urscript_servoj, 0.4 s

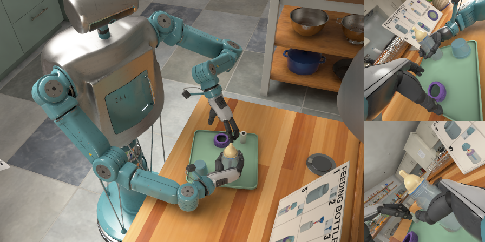R joints 45 -2 -24 51 104 -61 -2, 532 91 73, -46 89 -1, 89 46 0, 18, tips 15 26 123, 21 66 124, 4 52 124. L joints 53 43 -54 133 36 -96 60, 433 154 71, 0 -1 -100, -99 13 0, 96, tips 17 10 124, 21 -105 124, 4 -102 126. Torso joints 337. Base. Camera 1025 -592 1067, -52 49 -70, 73 68 -6
servoj([0.7801, -0.0360, -0.4205, 0.8948, 1.8092, -1.0571, -0.0345]) # right
rq_move(207) # right
set_thumb([0.015, 0.026, 0.123]) # right
set_index([0.021, 0.066, 0.124]) # right
set_middle([0.004, 0.052, 0.124]) # right
servoj([0.9288, 0.7559, -0.9349, 2.3238, 0.6245, -1.6672, 1.0475]) # left
rq_move(0) # left
set_thumb([0.017, 0.010, 0.124]) # left
set_index([0.021, -0.105, 0.124]) # left
set_middle([0.004, -0.102, 0.126]) # left
set_torso([0.337])
set_base([0.000, 0.000, 0.0000])

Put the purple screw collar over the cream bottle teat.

rq_move(246) # right
set_thumb([0.016, 0.033, 0.122]) # right
set_index([0.021, 0.064, 0.124]) # right
set_middle([0.004, 0.050, 0.124]) # right
servoj([0.9265, 0.7565, -0.9361, 2.3232, 0.6219, -1.6646, 1.0474]) # left
rq_move(21) # left
set_thumb([0.015, 0.002, 0.124]) # left
set_index([0.021, -0.095, 0.125]) # left
set_middle([0.004, -0.098, 0.125]) # left
